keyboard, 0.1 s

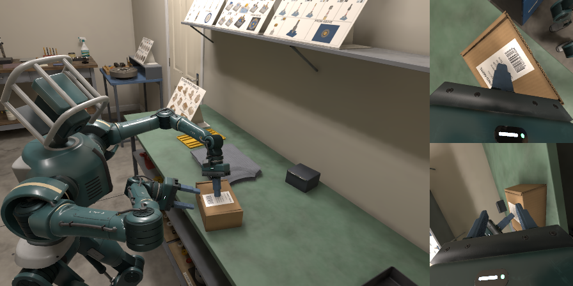R -50 626 786, 94 31 15, -30 95 -5, 60. L 39 679 891, 11 89 -44, -79 34 51, 0. Base. Camera 781, 2 45 89, 100 -4 0

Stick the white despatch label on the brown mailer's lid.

L> a10 f2 s3
